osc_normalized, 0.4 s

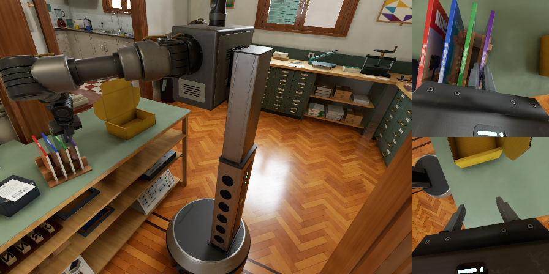R 584 -258 1003, 0 23 -97, 100 1 0, 70. L 562 399 939, 41 -10 -91, -23 -97 0, 8. Base. Camera -362 818 1479, 40 -76 -52, -87 -49 5

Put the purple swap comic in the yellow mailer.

[0.000, 0.000, 0.000, 0.000, 0.000, 0.000, -0.26, -0.025, -0.108, 0.438, 0.057, -0.077, -0.131, 1.00, 0.000, 0.000, 0.000]
